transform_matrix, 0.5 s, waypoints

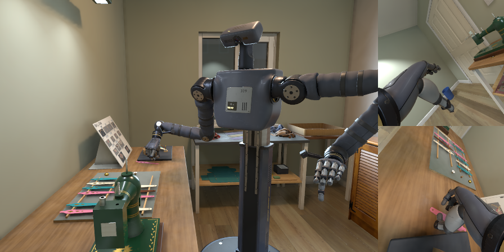R 111 -549 23, -1 -1 -100, 95 30 -1, 13, tips 17 27 106, 17 67 108, 6 44 74, -10 41 66, -21 39 60. L 337 379 153, 72 0 -70, -70 0 -72, 96, tips 15 12 123, 21 -106 124, 4 -106 125, -13 -107 122, -28 -104 102. Base. Camera 1126 480 459, -79 -60 -16, -60 80 -1
right matrix: -0.302 0.953 -0.012 0.111 0.953 0.301 -0.009 -0.549 -0.005 -0.014 -1.000 0.023; gripper: 0.013; thumb: 0.017 0.027 0.106; index: 0.017 0.067 0.108; middle: 0.006 0.044 0.074; ring: -0.010 0.041 0.066; little: -0.021 0.039 0.060
left matrix: 0.001 -0.696 0.718 0.337 -1.000 -0.004 -0.003 0.379 0.005 -0.718 -0.696 0.153; gripper: 0.096; thumb: 0.015 0.012 0.123; index: 0.021 -0.106 0.124; middle: 0.004 -0.106 0.125; ring: -0.013 -0.107 0.122; little: -0.028 -0.104 0.102
base: 0.000 0.000 0.000

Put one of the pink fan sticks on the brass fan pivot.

right matrix: -0.295 0.955 -0.010 0.112 0.955 0.295 -0.002 -0.550 0.001 -0.010 -1.000 -0.006
